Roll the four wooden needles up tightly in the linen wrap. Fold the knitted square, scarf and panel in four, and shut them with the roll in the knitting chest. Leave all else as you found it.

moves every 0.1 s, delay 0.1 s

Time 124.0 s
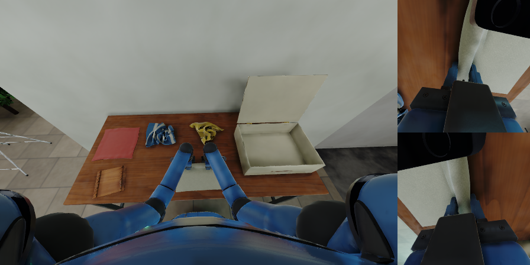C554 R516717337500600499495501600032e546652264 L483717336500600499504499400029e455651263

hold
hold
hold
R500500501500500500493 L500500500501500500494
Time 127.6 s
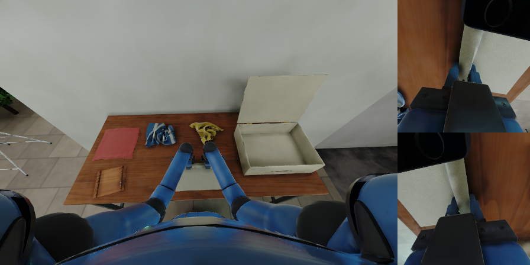C554 R516717338500600500495500600028e546652264 L483717337500600500504500400026e455651262

R500500501500500500503 L500501501500500500505
hold
R500500500 L500501500
hold
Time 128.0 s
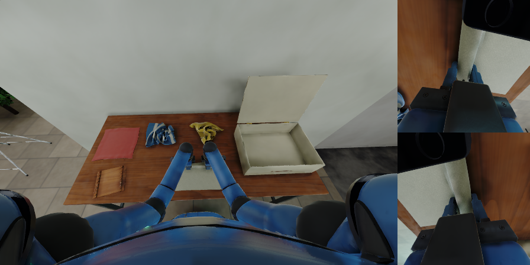C554 R516717338500600500496500600038e546652264 L483717337500600499504499400032e455651263

hold
hold
hold
hold
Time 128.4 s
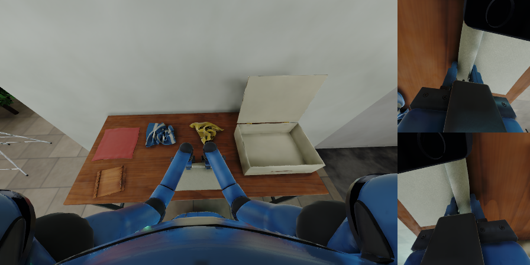C554 R516717338500600500495500600031e546652264 L483717337500600500504500400031e455651262

hold
hold
hold
hold
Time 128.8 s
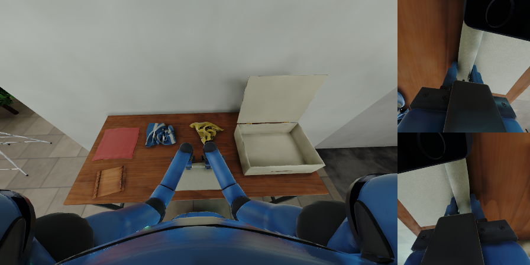C554 R516717338500600500496500600031e546652264 L483717337500600500504500400032e455651262

hold
hold
hold
hold
hold
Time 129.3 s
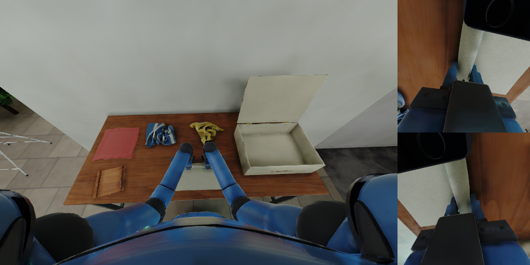C554 R516717338500600500496500600031e546652264 L483717337500600500504500400032e455651262

hold
hold
hold
hold
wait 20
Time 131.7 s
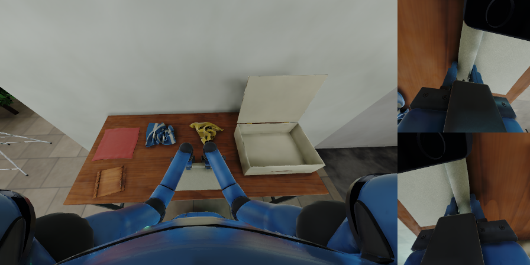C554 R516717338500600500496500600031e546652264 L483717337500600500504500400032e455651262

hold
hold
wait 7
R500499500500500500503 L500500500500500500503
R500499499 L500500499
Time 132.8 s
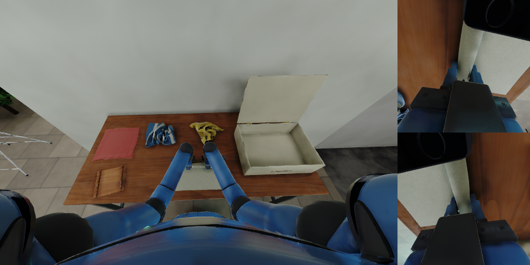C554 R516717338500600500496500600031e546652264 L483717337500600500504500400032e455651262

R500500499500500500506 L500500499500500500506
R500500498 L500500498
R500500498500500500509 L500499498500500500508
hold
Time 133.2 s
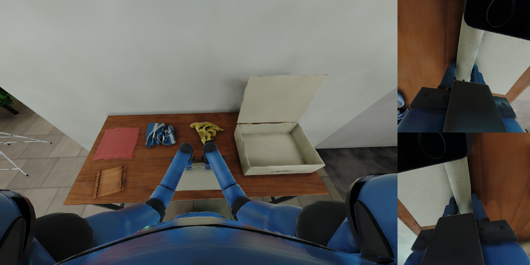C554 R516717337500600500496500600040e546652264 L483717336500600500504500400040e455651262

R500500499500500500503 L500500499500500500503
L500500498
R500499498500500500503 L500500498500500500503
hold
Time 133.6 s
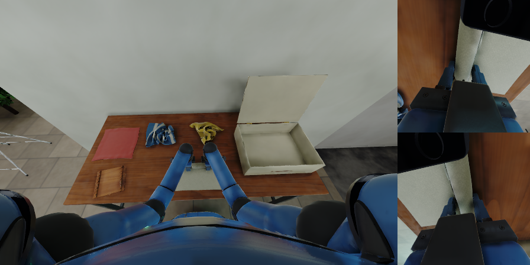C554 R516717337500600500496500600046e546652263 L483717335500600500504500400046e455651261

R500500498500500500503 L500500499500500500503
L500500498
R500500499500500500503 L500500498500500500503
R500500499
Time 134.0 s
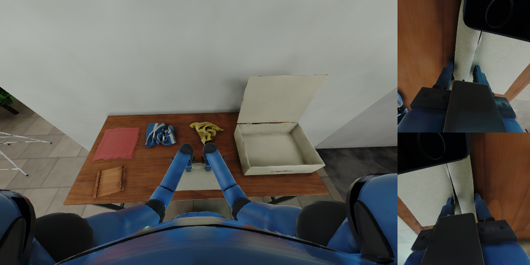C554 R516717336500600500496500600052e546652263 L483717335500600500504500400052e455651261

R500500498 L500500499
L500500498
R500499499 L500499498
R500497499 L500497499
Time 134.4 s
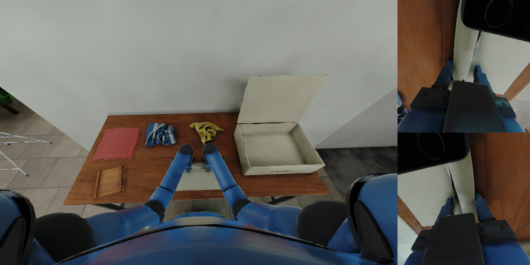C554 R516717336500600500496500600052e547652262 L483717334500600500504500400052e455652260

R500494499 L500494500
R500492500 L500492500
R500490500 L500490500
R500487500 L500487500
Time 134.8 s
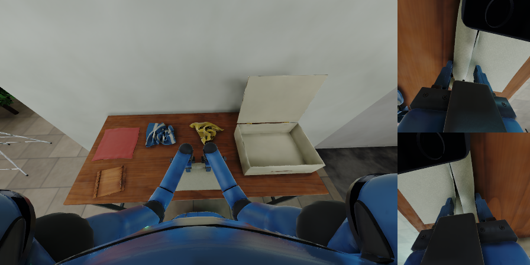C554 R516714336500600500496500600052e547652262 L483714334500600500504500400052e455652260

R501486500 L500485500
R500485500 L500485500
R500486500 L500486500
R500488500 L500488500
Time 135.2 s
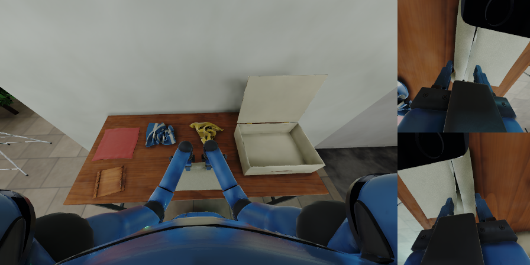C554 R516708335500600500496500600052e547652262 L483708334500600500504500400052e455652260

R500491500 L500491500
R500495500
hold
hold
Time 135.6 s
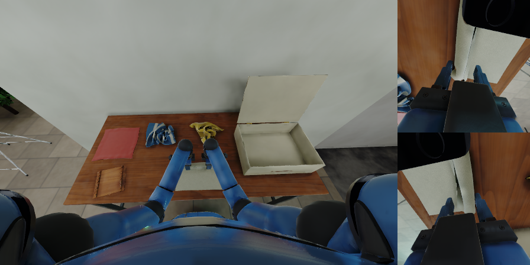C554 R516705336500600500496500600052e547652262 L483705334500600500504500400052e455652260

R500500499500500500497 L500499499500500500497
R501501493 L500500494
R503501486 L499501487
R504502479 L497502478501500500495
R505503473500500500489 L497503471500500500488
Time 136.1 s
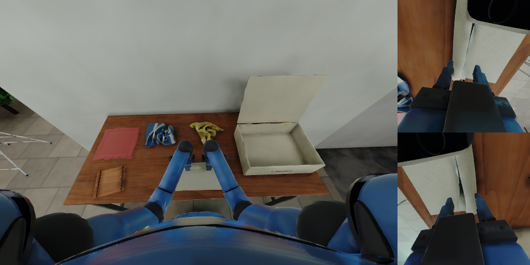C554 R517706331500600500496500600049e549653257 L483706330500600500504500400044e453653254

R507504467 L496504466
R507504464500500500493 L496505464500500500494
R507505464 L496505463
R507506465500500500497 L496506464500500500497
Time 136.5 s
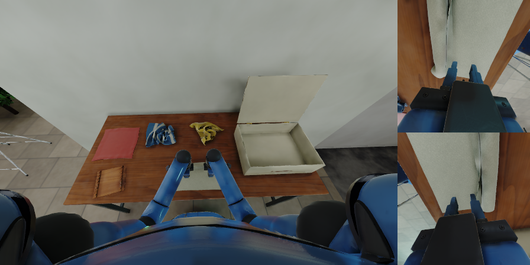C554 R519707319500600500496500600031e553654247 L481707318500600500504500400031e449654245

R506510469 L496510469
R504514476 L498514475
R502516485 L499516484
R501514492 L500515492
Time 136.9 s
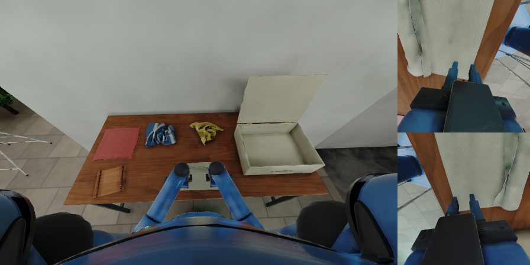C554 R522712305500600500496500600028e559654234 L480712303499600500504500400028e443654232

R501511497 L500511497
R500508500 L500507500
R500505500 L500505500
R500503500 L500503500
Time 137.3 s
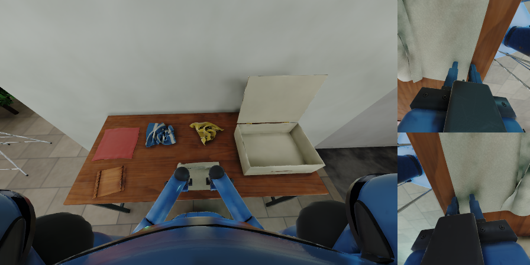C554 R522717304500600500496500600028e560654233 L480717302499600500504500400028e442654231

R500502500 L500502500
hold
hold
R500500500
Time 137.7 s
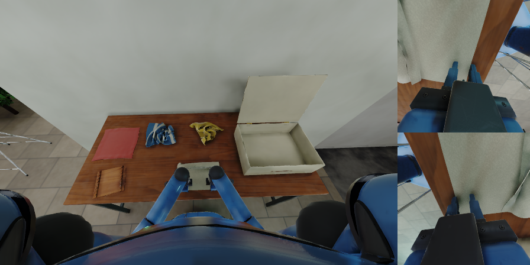C554 R522718304500600500496500600028e560654233 L480718302500600500504500400028e442654231

hold
L500500500
hold
hold
hold
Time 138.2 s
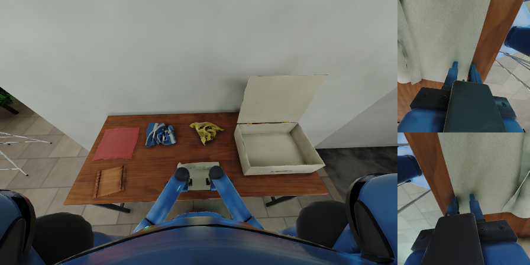C554 R522718304500600500496500600028e560654233 L480718302500600500504500400028e442654231

R500501500 L500501500
L500502500
R500501500 L500503500
hold
R500502500
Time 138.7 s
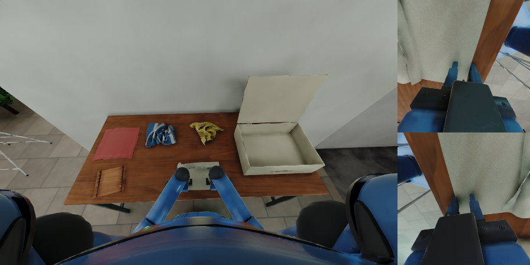C554 R522718304500600500496500600028e560654234 L480718302500600500504500400028e442654232

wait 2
R500502500500500500495 L500502500500500500495
hold
R500501500
hold
R500502500
L500503500
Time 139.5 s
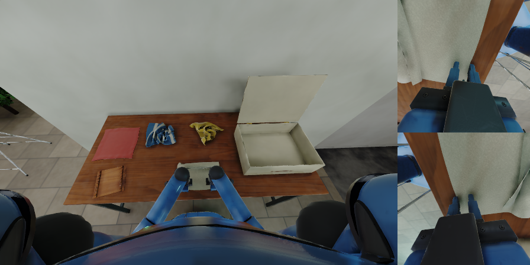C554 R522718304500600500496500600023e560654234 L480718302500600500504500400024e442654232

R500502500500500500497 L500503500500500500496
R500502501500500500497 L500503501
R500502502500500500495 L499502502500500500495
R500502503 L499502503
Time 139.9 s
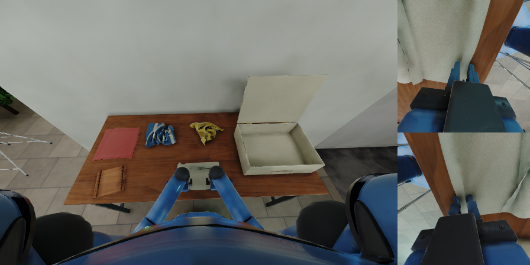C554 R522718304500600500496500600015e560654234 L480718303500600500504500400015e443654232

R500502503500500500496 L500503503500500500496
R500502503 L500503503
R500502503500500500497 L499503502500500500497
R500502503 L499503502
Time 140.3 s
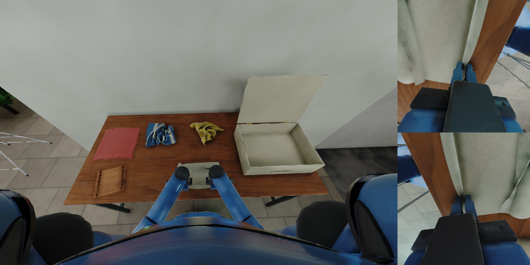C554 R522718305500600500496500600008e559654235 L480718304500600500504500400008e443654233

R500502503500500500497 L500503503500500500497
R500503503 L500503503
R500503503 L499503502
L499503503
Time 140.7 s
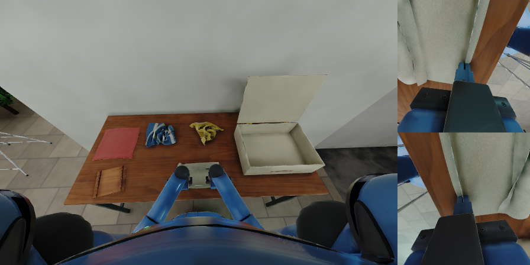C554 R522718306500600500495500600002e559654236 L480718305500600500504500400003e444654234

R500502503
R500502504 L499503503
L499503503
R501503502
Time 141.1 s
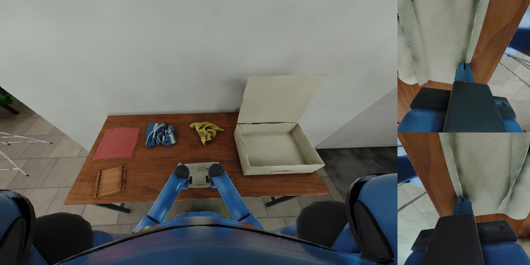C554 R522718307500600500495500600002e558654236 L480718305500600500504500400003e444654234

L500502501
hold
hold
R501500501 L499500501
R501497501 L499497501
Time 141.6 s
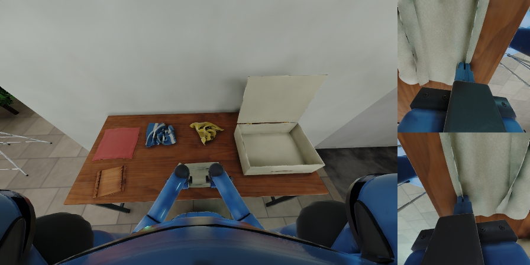C554 R522718307500600500495500600002e558654236 L480718306500600500504500400003e444654234

R500493501 L500493500
R500490501 L500490500
R500487502502500500500 L500487501502500500500
R500484503504500500500 L500485503504499500500
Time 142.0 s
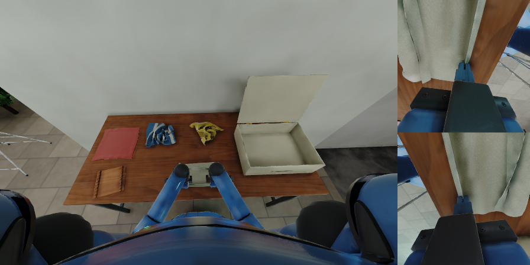C554 R522715307500600500496500600002e558654235 L480715305500600500504500400002e444654233

R500483504504500500500 L499483505504500500500
R500482506504500500500 L499481507504500501500
R500481509505500500500 L500480509505500501500
R500480511505500500500 L500480511505500500500
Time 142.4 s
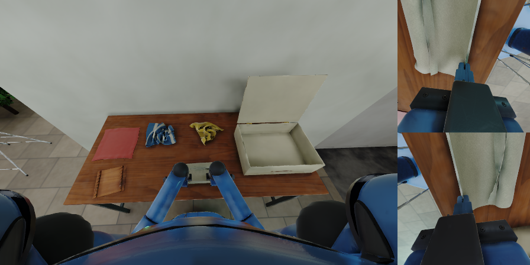C554 R522707310500600507496493600002e559654235 L480707308500600507505507400002e443654233

R499480513504500500500 L499481513504500500500
R499481516504500500500 L499482515504500500500
R500483518504500500500 L499483518504500500500
R500485520503500500500 L499485520503500501500
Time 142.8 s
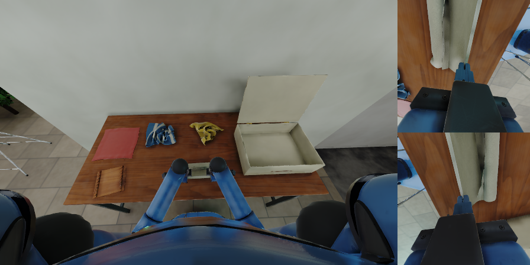C554 R522699315499599513496487599002e558654237 L479699313500599513504513401002e444654235

R499487522 L499486522
R499489523 L499489523
R499491525498500500500 L499492525498500500500
R499495526496500500500 L499494526496500500500
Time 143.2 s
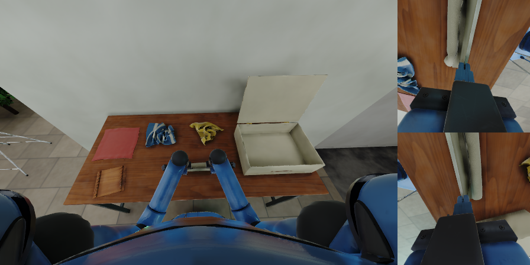C554 R521693326499599515496485599002e552654248 L479693324499599515504515401002e449654246

R499499526495500499500 L499498526495500500500
R499501525494500499500 L499501525494500500500
R499503524492500500500 L499504523492500500500
R499506522491500500500 L499506522491500499500
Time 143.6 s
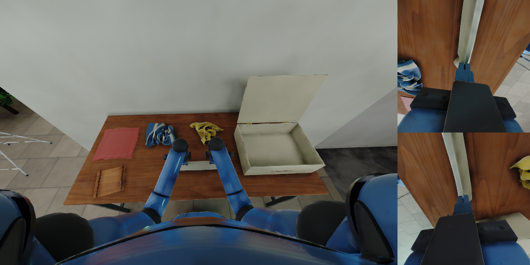C554 R521692337500600506495494600002e547652262 L478692335499600506504506400002e454652260

R500508520491500499500 L499508520491500499500
R500510519492500499500 L499510519491500500500
R499512516492500500500 L499512517492500500500
R499513515491500500500 L499513515492500500500
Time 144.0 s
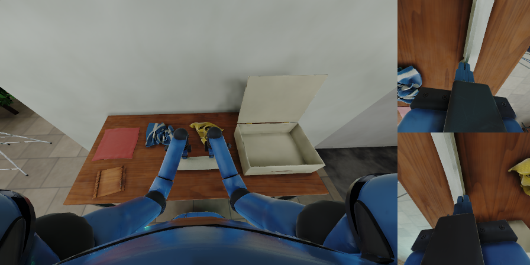C554 R521697346501600492495508600002e544648276 L478697344500600492504492400002e456647274

R500513513491500500500 L499513512491500500500
R500513511491500499500 L500513510491500500500
R500514508491500499500 L500514509492499499500
R500514507492500500500 L499514508492499499500
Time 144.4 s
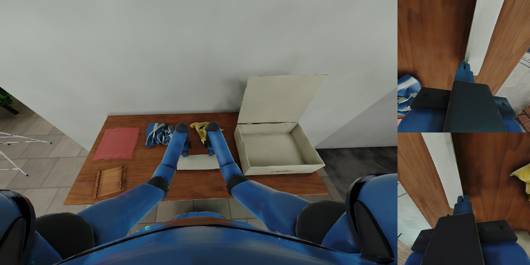C554 R520703351501598478495522597002e541641289 L478703349501598478504478402002e458641286

R500513505493501500500 L499513505492500500500
R500511504494500500500 L500512503493500500500
R500511502495500500500 L500510502495500500500
R500509501496500499500 L500508501496500500500
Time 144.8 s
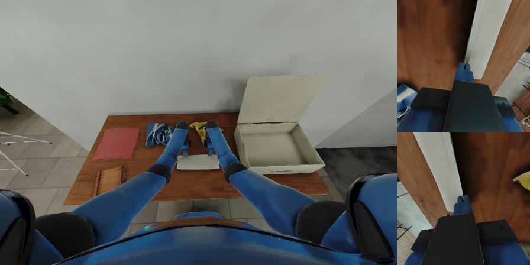C554 R520709353501595467496533594002e540635298 L478709351501594467505467406002e460633296

R500505500497500499500 L500505500
R500501500499500500500
hold
hold
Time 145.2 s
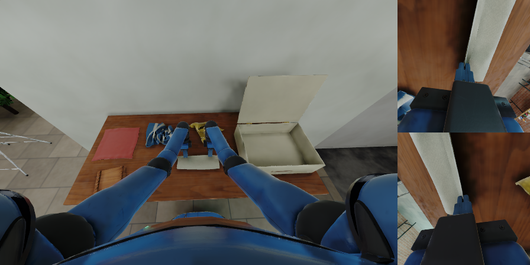C554 R520711353502593464496536593002e539633301 L478711351502593465505464407002e460631298

hold
hold
hold
hold
